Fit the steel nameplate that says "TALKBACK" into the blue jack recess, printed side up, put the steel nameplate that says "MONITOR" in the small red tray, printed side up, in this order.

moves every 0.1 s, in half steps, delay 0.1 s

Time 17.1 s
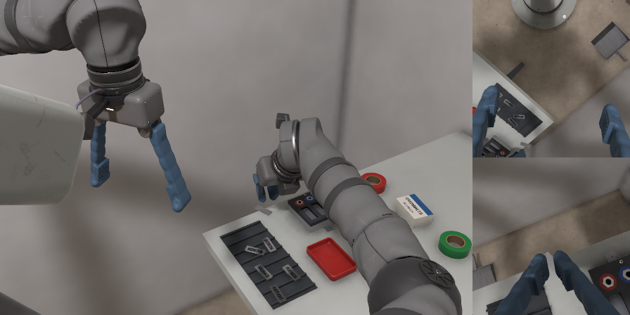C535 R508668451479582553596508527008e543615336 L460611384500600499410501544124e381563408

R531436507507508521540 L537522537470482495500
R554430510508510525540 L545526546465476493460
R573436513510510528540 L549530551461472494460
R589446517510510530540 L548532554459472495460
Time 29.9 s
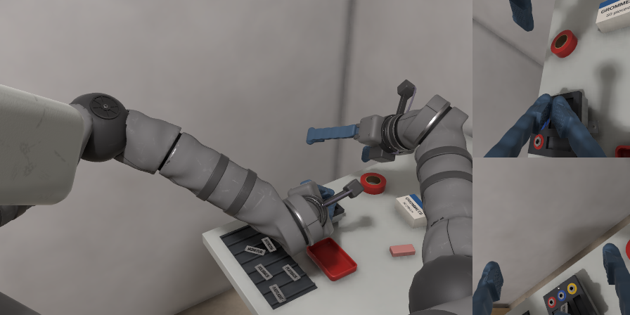C535 R545644458457558569587547515124e552610332 L539666443537548580531575441000e445591399

L498510501
hold
L500504500
hold
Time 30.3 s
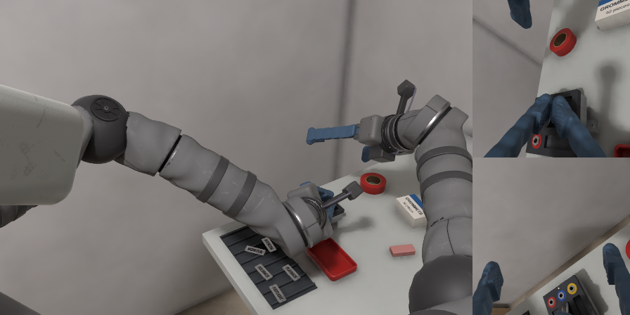C535 R545644458457558569587547515124e552610332 L539667443537548580531575441000e445592399

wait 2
L500502500
L500504500
L500506500
L500506500
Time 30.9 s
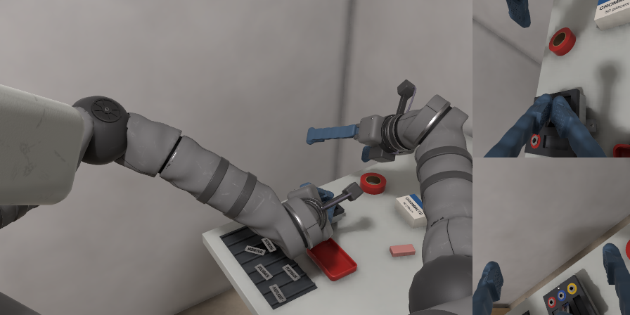C535 R545644458457558569587547515124e552610332 L539668443537548580531575441000e445592399

L500506500
L499504503
hold
hold
